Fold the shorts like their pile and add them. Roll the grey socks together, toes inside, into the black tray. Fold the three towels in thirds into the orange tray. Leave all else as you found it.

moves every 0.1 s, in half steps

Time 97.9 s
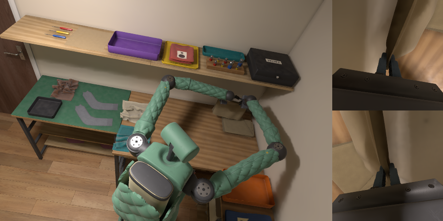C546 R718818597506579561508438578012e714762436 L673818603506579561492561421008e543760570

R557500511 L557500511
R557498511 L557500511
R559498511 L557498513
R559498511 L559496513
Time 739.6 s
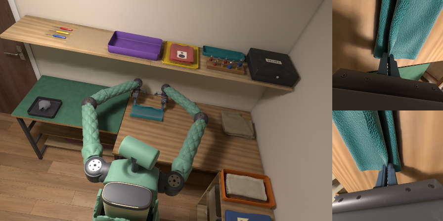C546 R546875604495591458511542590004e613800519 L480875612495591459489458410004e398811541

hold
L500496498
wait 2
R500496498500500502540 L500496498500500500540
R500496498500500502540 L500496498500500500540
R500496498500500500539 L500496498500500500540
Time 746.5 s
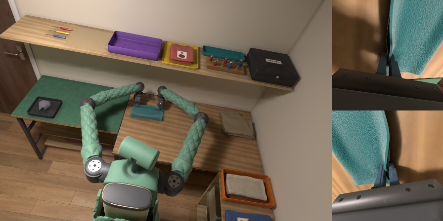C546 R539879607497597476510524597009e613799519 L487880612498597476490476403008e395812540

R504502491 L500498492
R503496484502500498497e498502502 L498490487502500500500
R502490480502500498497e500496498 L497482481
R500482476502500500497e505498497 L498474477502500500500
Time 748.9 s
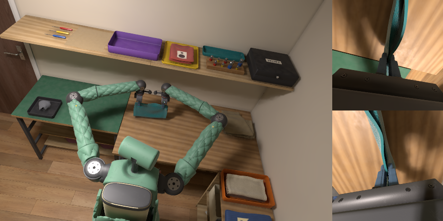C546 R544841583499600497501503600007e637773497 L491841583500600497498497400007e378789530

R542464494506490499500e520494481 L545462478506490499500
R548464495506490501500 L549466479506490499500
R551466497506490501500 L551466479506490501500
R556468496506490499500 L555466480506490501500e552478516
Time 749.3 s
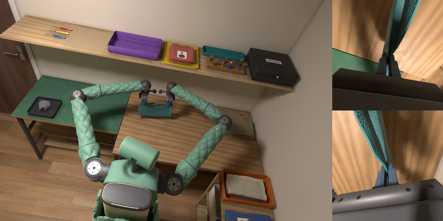C546 R553834582499600501494499600007e644772490 L501834578500600501506501400007e385784531

R552468495506490499500 L555468480506490501500e550478514
R552468495506492499500 L555470480506490499500e552480514
R550472495506492499500 L552472481506492499500
R545474496504490501500 L548474483506492499500
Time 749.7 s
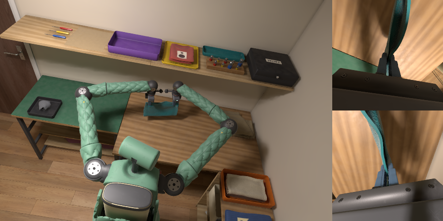C546 R566827582499600506487494599007e651772483 L515827574499600506513506401007e395777533

R543476496504490501500e517508485 L544478484504490501500
R539478497504490501500e515504486 L542478483504490501500
R537478497504490501500 L542478481504490501500
R539478499504490499500 L542478483504490501500
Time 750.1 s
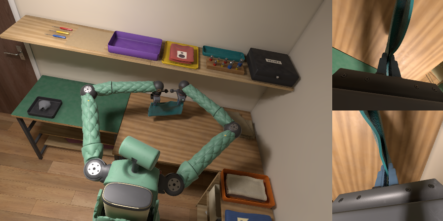C546 R576823581498600508480492598007e656772478 L525822571498600509520509402007e404773535

R539480499504490499500 L542482483504492501500
R538480501504490501500 L541482485504490499500
R538482501504492501500e510508490 L541482485504490499500e550488505
R536484501504492501500 L539484485504490501500e550486503
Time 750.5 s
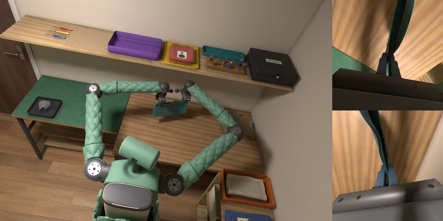C546 R585819582497599510474489596007e661773473 L535819568497599511527511404007e413769535

R535482500504490501500 L540484483504492501500e554490506
R534486502504490501500 L537486487504492501500e550496507
R528490503504492499500 L532490492504492501500e544500506
R518492501 L522494494502494500500e534502504
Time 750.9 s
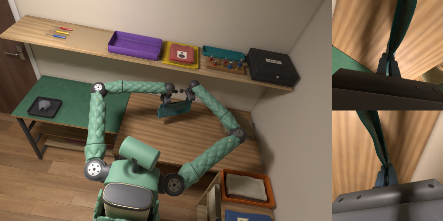C546 R593817583495599513468486594007e664774470 L544817565495599513532514406007e422766535

R508492500 L509494494
R502494498500498500500 L503494496
hold
hold
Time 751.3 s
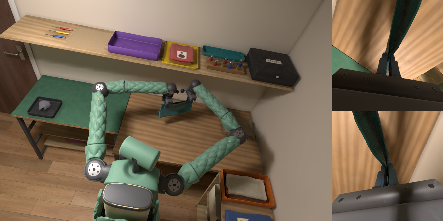C546 R594817583495599513467486593007e664775469 L545816565495599513533514407007e423765535

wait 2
R496496497 L496496497
R494496497 L494496497
R494494497
hold
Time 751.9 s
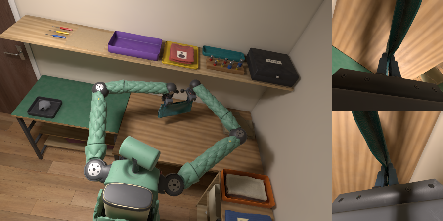C546 R594817583495599513467486594007e664775469 L545816565495599513533514407007e423765535

hold
hold
B500501498
B499502492
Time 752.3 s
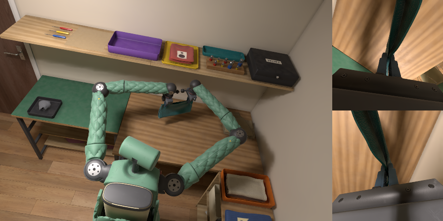C546 R595816582495599513468486594007e664775469 L546817565495599513532514406007e423765535

B499505483
B498508474
R496496497 B497511465
B497514455
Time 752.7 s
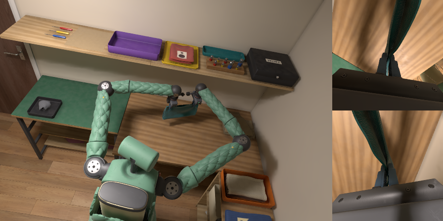C546 R607817572497599513476486596007e666775455 L557817559496599514524514404007e431765540

B497516448
B497518440
B496520435
B496522429
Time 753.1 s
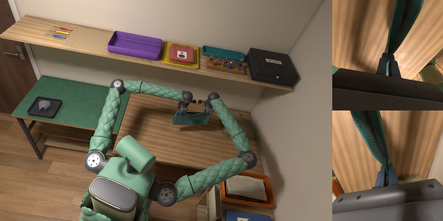C546 R632817548499599514494486599007e668775424 L580817545499599514506514401007e451765549

B495522424
B495523422
B495524420
B496525418
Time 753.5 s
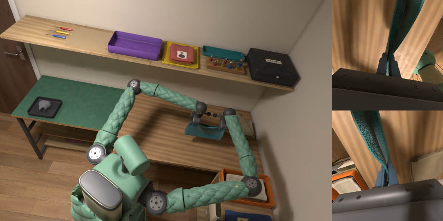C546 R653816516502599514514486598007e662775383 L602816523502599514486514402007e480765554

B496525419
B496524420
B495523423
B495523425
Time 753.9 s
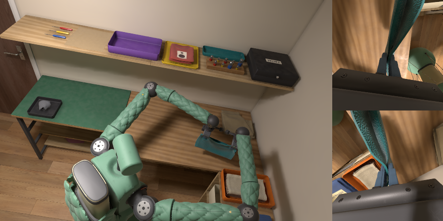C546 R670817469505599513540486591007e645775343 L623817490505599513460514409007e510765553

B496521430
B497519435
B496518440
B496516449
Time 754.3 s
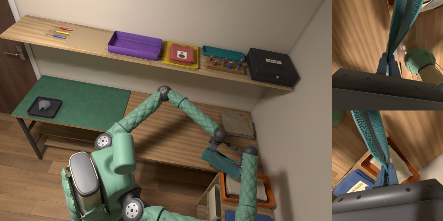C546 R674817435508599511556486581007e625775314 L631817464508599512444514419007e534765547

B497513456
B498511464
B498508473
B499505483
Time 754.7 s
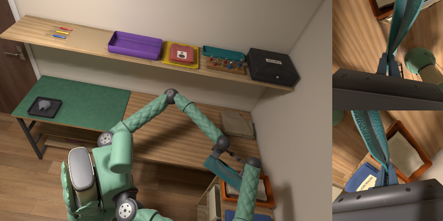C546 R673816416509599511564486575007e611775300 L634816450509599511436514425007e547765541

B500502492
hold
hold
hold
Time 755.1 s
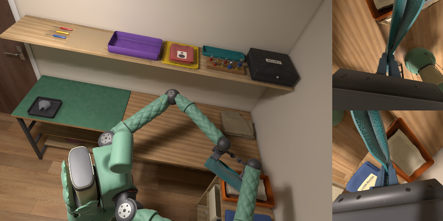C546 R673817415509599510565486575007e609775298 L634817449509599511435514425007e548765540

hold
R496496501500500500500
hold
L498498502
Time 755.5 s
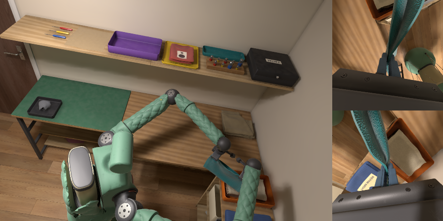C546 R673817415509599511565486575007e609775298 L634816449509599511435514425007e548765540

hold
hold
hold
hold
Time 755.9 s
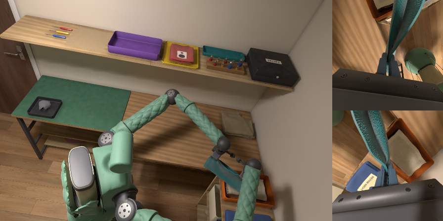C546 R673817415509599511564486575007e609775298 L634817449509599511435514425007e548765540

hold
hold
hold
hold
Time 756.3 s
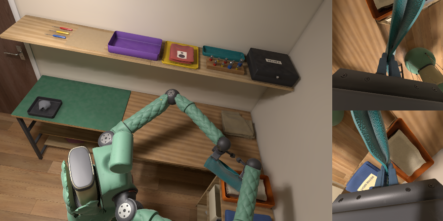C546 R673817415509599511565486575007e609775298 L634817449509599511435514425007e548765540

hold
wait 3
R504496499500498500500 L501496496500498500500
R513496498498496500500 L508496491498496500500
R527498497498494500500 L520498481498492502500
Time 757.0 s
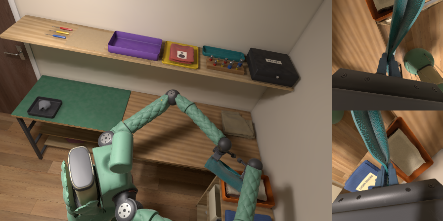C546 R675817415508599510563487577007e609775299 L636816447509599510437514423007e549765539

R539498497498490502500 L529500475498488502500
R550498495498484502500 L537500466496484501500
R556498494496482501500e522508545 L542500463496482501500e541514445
R558500495496482501500e521506549 L542500461495480503500e542514441
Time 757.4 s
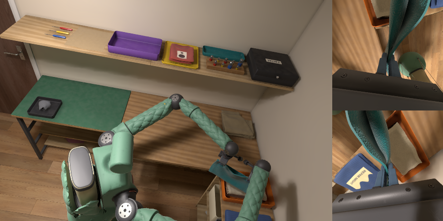C546 R688817413505599509553490584006e612776304 L645817440506599509447510416007e555766530

R556500496496482501500 L542500463495480503500e540516440
R554500494496482501500 L541502465496480501500
R556500494496480501500 L543502463494478501500
R556504494496480501500 L543504463494480501500
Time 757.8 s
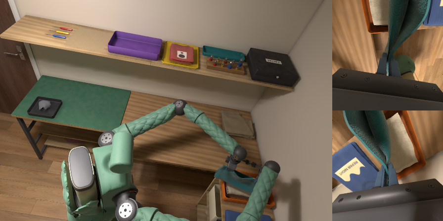C546 R700818412502600507541493591006e616777312 L655818432502600506461506408007e562768519

R554504494494482499500 L543506465494482499500
R554504494493482495500e520510557 L543508465494482499500e534524439
R554508494492482490500e518508554 L543510467494484497500
R554512494490484488500e519516552 L543512467494484497500
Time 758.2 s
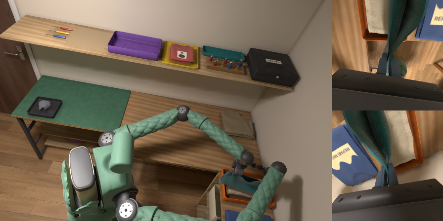C546 R713821410506600502529497596006e618778320 L665821424502600502472503404007e568771508

R556516494490484488500e519520552 L543518467494484497500
R556520496492482488500e519520552 L545520468494484497500
R554522496492484488500e517524550 L542522469493484497500
R548524495492484488500e517526548 L538520472493486497500
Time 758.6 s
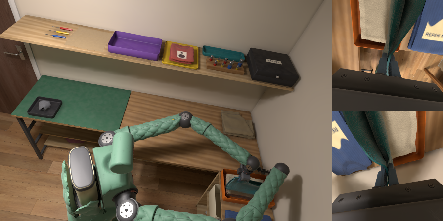C546 R726826409514599497517501599006e621780327 L675827417504600498484498401007e573776498

R542520496494486491500 L533516478494488497500
R527510497495490493500 L521512486496490497500
R514504501497494493500 L510506490
R504500501 L503498496
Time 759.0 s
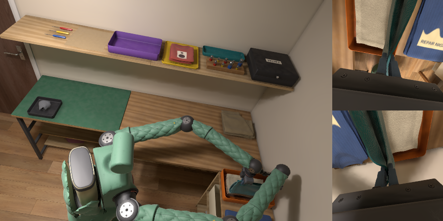C546 R732829408518598495511503599006e622782330 L680829414505600496489497401007e575779493

L498496500
L498496502500498500500
hold
hold
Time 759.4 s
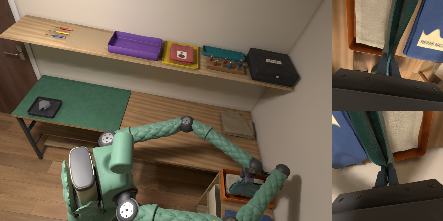C546 R732830408518598495511503599006e622782330 L680829414505600496489497401007e575780492

hold
R496494499 L496496499
L494496497
R496494499
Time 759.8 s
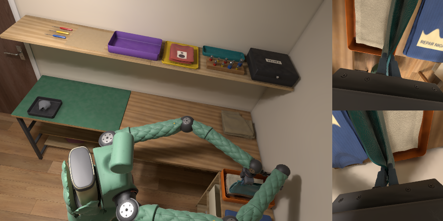C546 R732829408519598495511503599006e622782330 L680829413505600496489497401007e575780492

hold
hold
hold
hold
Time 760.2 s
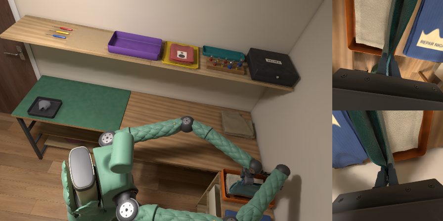C546 R732829408518598495511503599006e622782330 L680829413505600496489497401007e575780492

hold
hold
hold
hold
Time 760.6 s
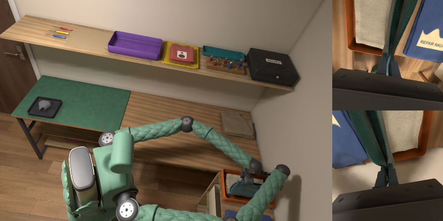C546 R732829408518598495511503599006e622782330 L680829413505600496489497401007e575780492

hold
hold
hold
hold
R498500500 L498498502498498500500
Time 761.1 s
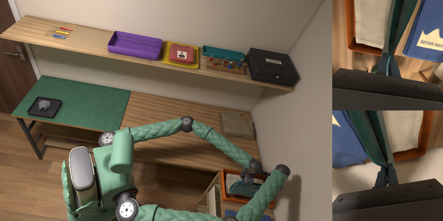C546 R732829408518598495511503599006e622782330 L680829413505600496489497401007e575780492

R498502502498500500500 L498502502
R498508502 L496510501
R495514503498498502500 L495514503498500500500
R497520504498498502500 L497518506
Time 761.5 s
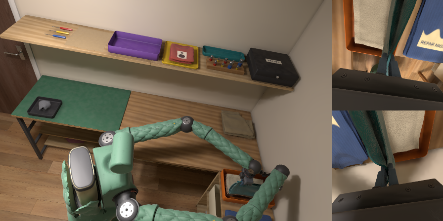C546 R732832408518598494511504599006e623783331 L680832413505600495489496401007e575781493

R497520506496500501500 L497522507496498501500
R497520506 L499524508
R499522508496500501500 L498524510496500501500e510528492
R498522512496500501500 L498522512496500499500e509526496
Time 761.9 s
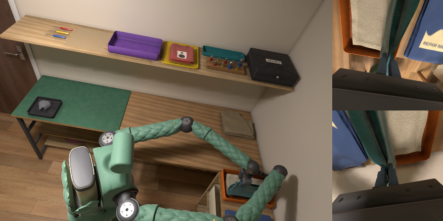C546 R732838409517598492512507599006e624786333 L680838415504600493490493401007e576784495

R497522516496500501500 L497520516496500499500
R498522522496500499500e511518549 L498522520494500501500
R500522524494500499500 L500522524494500501500
R499520526494500499500 L499522528494500501500
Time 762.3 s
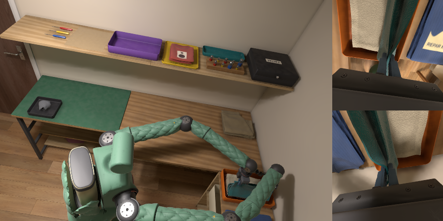C546 R732843413516598488512510599006e625787338 L681843419504599489489490401007e576788500

R499520526496500501500 L499520526
R500520524496500501500 L500522524496500501500
R500522522496500501500 L500522522494500501500
R500522524494500501500 L498522522
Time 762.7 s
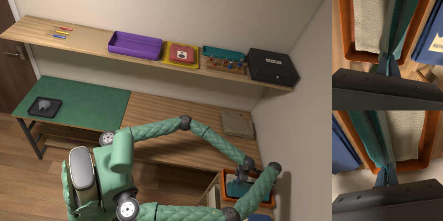C546 R733849419515598486512513598006e626790345 L681849424503599486489486402007e575793505

R500520524 L498520524496498499500
R498522524496500501500 L500522524496498501500
R498522522496502501500 L500522524494500501500e506530501
R500522522494500501500 L500522522e504532503
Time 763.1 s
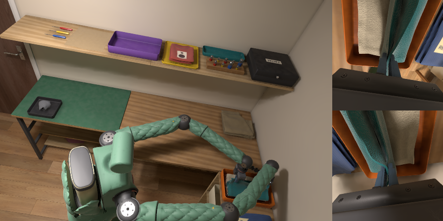C546 R733855424514598483513516598006e627793352 L682855429503599483489483402007e574796510

R500520522494500501500 L500518524496500501500e506534499
R498520524 L500522524496500501500
R498520524496500501500 L500522524494500501500
R500520524496500501500 L498522524
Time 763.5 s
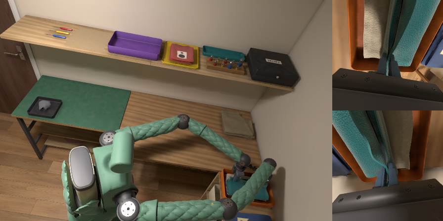C546 R734860429513597480513519597006e628797359 L682860434502598480489480403007e574801514

R500520524496500501500 L500520524496500501500
R498522522496500501500 L500520524496500501500
R498522520494500501500 L500522524494500501500
R498518522e496534577 L500518522
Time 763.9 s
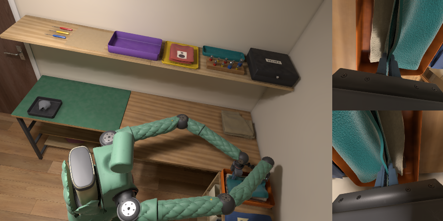C546 R734866434511597477513522597006e628801368 L683865439501597477489477403007e573805518

R498514520496502499500 L499516518496500499500
R498506512 L498510512
R497504506498500500500 L499504508
R496500501 L497498504
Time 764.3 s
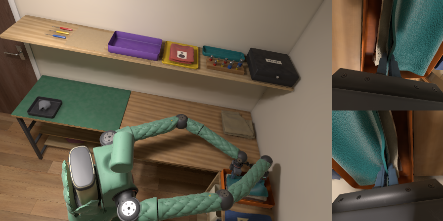C546 R735868437511596475513523596006e627802372 L683868442501597476489476404007e572808520

hold
hold
hold
hold
R496498499498500500540 L498498502500500500539
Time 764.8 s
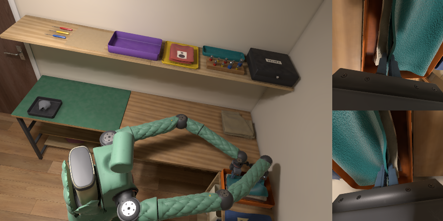C546 R735868437511596475513524596006e627802373 L683869442501597476489476404007e572808520

hold
hold
R496494499500500500500
hold
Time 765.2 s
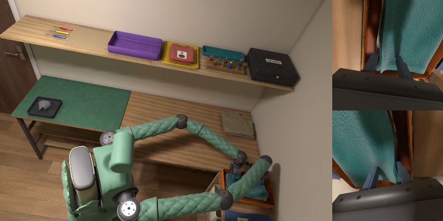C546 R735869437511596475513524596046e627802373 L683869442501597476489476404046e572808520

hold
R496496501
hold
R495496503 L497496504
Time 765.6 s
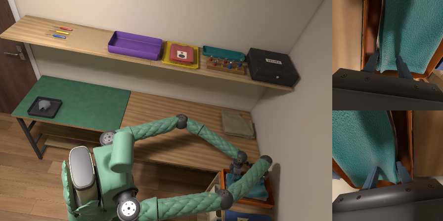C546 R735869437511596475513524596046e627802373 L683869442501597476489476404046e572808520

R497496504 L497494506
R497494506 L497494506e507510485
R495492505 L499492506e507508483
R495488505 L499488506e507508483
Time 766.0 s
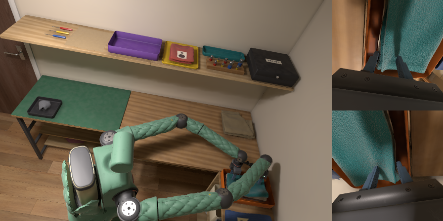C546 R735868438511596475513524596046e627802374 L683868444501597476489476404046e572807520

R497482504502500500500 L497484506502500500500
R497476504506500499500 L497478506506500499500
R496470501506498499500 L497470504506500499500
R496464499506498499500 L496462501506500499500
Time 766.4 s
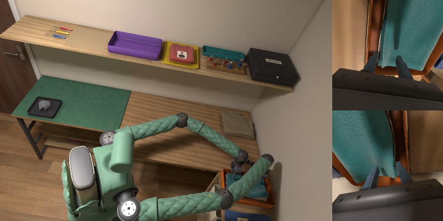C546 R735863439511597478512520597046e627800373 L683863444501598479489480403046e572804519

R495460503508500500500 L496460501506500499500
R495460503508500500500 L495462503508500500500
R496462499509498498500 L496464501510498500500
R497464495511498498500 L494464497511498498500e510484469
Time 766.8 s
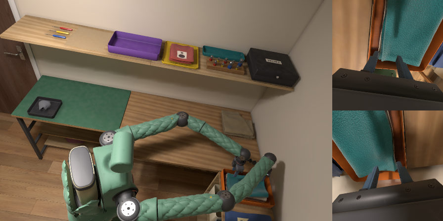C546 R735856439512598485512514598046e627797369 L683856445502599486490486401046e572798518

R496464491511498498500 L494464491511500498500e511480465
R494462489510498500500 L492462488511500498500
R492460486510500500500 L490462488511500498500
R493460484511500498500e501500494 L488462488510500500500
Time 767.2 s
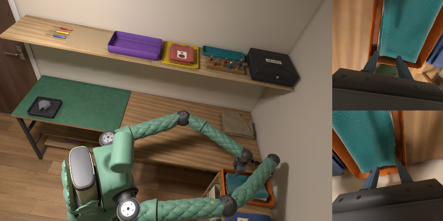C546 R734848437513599493511506599046e627794361 L682848442503600494490494401046e572791514

R493464482509498498500e501500494 L489464484508500500500
R493468484508498500500e500508498 L489470484508500500500
R494476489e500512510 L492476490506500499500
R495486495504500501500e502512521 L495484495
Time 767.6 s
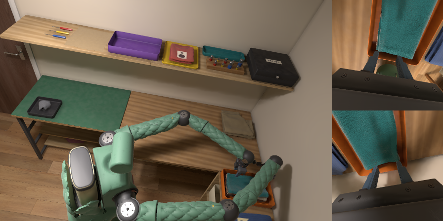C546 R734843434514599498510501599046e627791354 L680843439504600499490499401046e572786510

R496492499e501516525 L496492499502500500500
hold
R496496499
hold
hold
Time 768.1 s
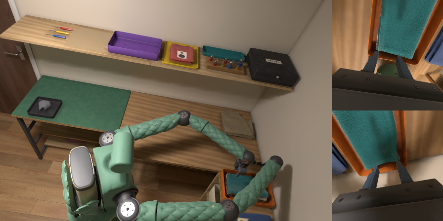C546 R734843433513599499510500599046e626790354 L680843439503600500490500401046e572785509

hold
R490492500500502500540 L491494506500502500540
R480488500502506500540 L482488511500504500540
R463478501502510502540 L466480520500510500540
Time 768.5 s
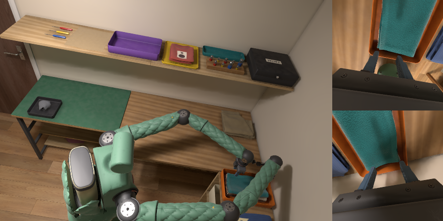C546 R731842433513599499513499599072e626789352 L678841440503600500487500401046e571785512

R449468501503516505540 L452472530502514500540e483492536
R436460502505520505527 L440466538502518500540e477488547
R429458501505522505500 L435464543502520500540e474490552
R424462502505524507500 L432468546504522501540e472494554
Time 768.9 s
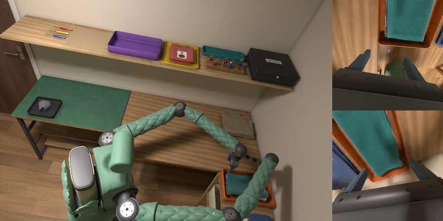C546 R720835433510599500526497597110e624784342 L667836447503600501476502403086e564779524

R426464502504524509500 L434468547504522501524e470494551
R429468501504524509500 L437470545502520502500e470496549
R424470502507524507500 L434470549502520502500e466496553
R422474502505524507500 L434472551504522503500e466498551
